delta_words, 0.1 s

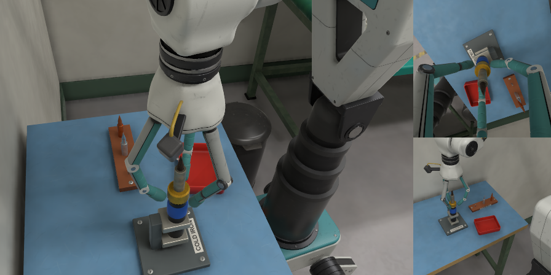R 5 418 307, 0 100 0, -78 0 63, 37, tips 0 -25 199, 22 12 199, -21 12 199. Camera 565, 7 71 70, 99 -10 0

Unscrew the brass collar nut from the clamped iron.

R right 0 cw 3 open 1t500500500i500500500m501500500
